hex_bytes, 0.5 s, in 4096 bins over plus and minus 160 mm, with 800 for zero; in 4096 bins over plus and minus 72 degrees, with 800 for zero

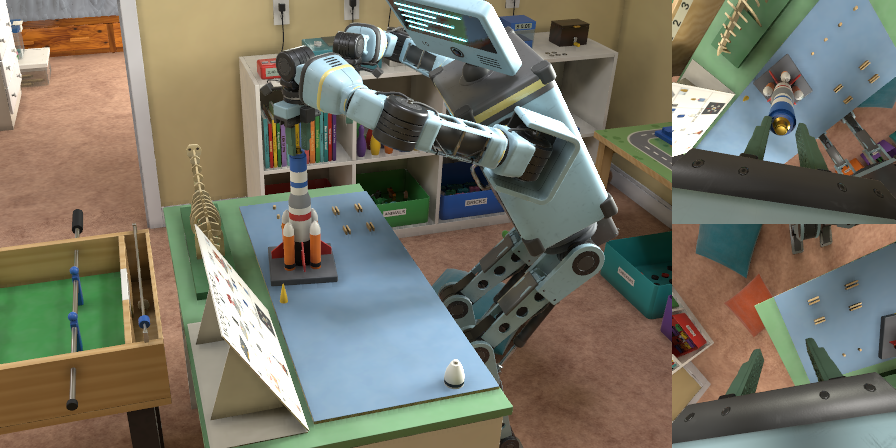R 34 826 2155, 0 100 0, 10 0 -100, 59. L -91 747 1735, 0 100 1, 69 -1 72, 35. Base. Camera 1096, 0 48 88, 100 0 0

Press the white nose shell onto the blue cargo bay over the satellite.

80080080080080080075B7E57F4722800800800AF1800800800
